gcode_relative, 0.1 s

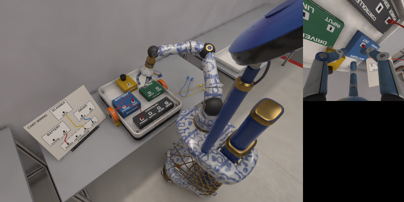R 511 170 998, 5 31 -95, -9 95 31, 38, tips 0 -27 146, 24 14 146, -23 13 146. Base. Camera -183 661 1824, 50 -41 -76, -63 -78 1

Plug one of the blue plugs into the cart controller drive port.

G91 G1 X-0.4 Y-25.2 Z-8.6 A-3.0 B-1.3 C1.1 S37.8
